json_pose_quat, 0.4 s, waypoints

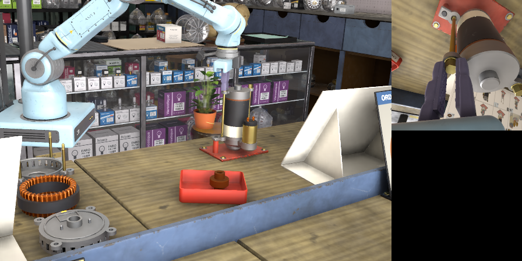R 671 -115 223, 0 0 -100, 28 96 0, 12. Base. Camera 615 -1601 527, -2 96 -29, 100 3 3
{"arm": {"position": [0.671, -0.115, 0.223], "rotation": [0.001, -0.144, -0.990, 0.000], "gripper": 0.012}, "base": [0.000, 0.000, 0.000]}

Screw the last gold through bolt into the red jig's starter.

{"arm": {"position": [0.674, -0.119, 0.223], "rotation": [-0.001, -0.530, -0.848, 0.002], "gripper": 0.000}}
